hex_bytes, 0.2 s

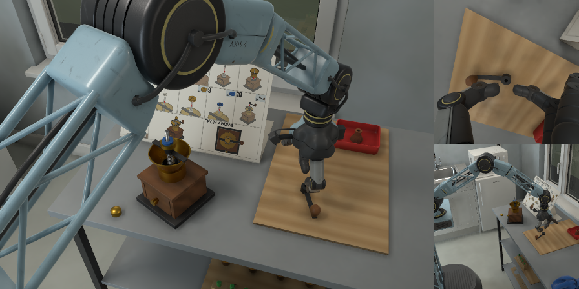R 197 713 685, 0 100 0, -7 0 100, 23, tips 0 -25 158, 30 122 159, 0 22 160, -30 125 157. Base. Camera 769, -2 66 75, 100 3 0

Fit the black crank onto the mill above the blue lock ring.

8008018158008007F2D87800800800800800800800800800800800800800800800
